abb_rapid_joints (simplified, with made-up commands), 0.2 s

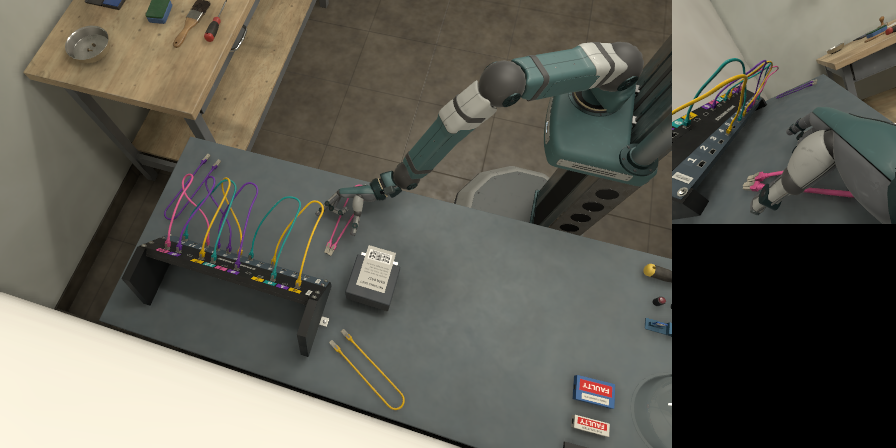R joints -37 69 84 -45 77, 638 480 880, 22 90 -36, 97 -25 -2, 71, tips 15 -11 123, 15 106 124, 6 44 74. Torso joints 672. Base. Camera 427 937 2090, 16 -34 -93, -95 -30 -5
MoveAbsJ [-36.9,68.9,83.7,-45.2,77.5], v10, fine, tool0;
g_MoveTo 71.0;
Set_thumb [15.4,-11.4,123.1];
Set_index [15.1,105.6,123.7];
Set_middle [5.7,43.6,74.2];
Set_torso [671.9];
Set_base [0.0,0.0,0.0];

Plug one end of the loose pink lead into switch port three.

MoveAbsJ [-37.0,67.5,84.7,-44.9,77.5], v40, fine, tool0;
g_MoveTo 49.8;
Set_thumb [15.4,4.6,124.6];
Set_index [15.1,88.6,125.6];
Set_middle [5.7,43.6,74.0];
Set_base [-0.1,0.0,0.0];
